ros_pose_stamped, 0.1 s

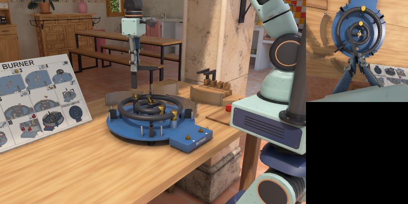R 515 224 233, -1 0 -100, -53 85 0, 7. Base. Camera -341 820 462, 73 -59 -34, -63 -78 0
pose: {position: {x: 0.5148, y: 0.2239, z: 0.2330}, orientation: {x: 0.276, y: -0.961, z: -0.001, w: 0.003}}
gripper: {position: 0.0075}
base: {forward: 0.0000, left: 0.0000, turn_left: 0.000}

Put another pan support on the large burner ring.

pose: {position: {x: 0.5188, y: 0.2874, z: 0.2199}, orientation: {x: 0.369, y: -0.929, z: -0.001, w: 0.001}}
gripper: {position: 0.0000}
base: {forward: 0.0000, left: -0.0001, turn_left: 0.000}
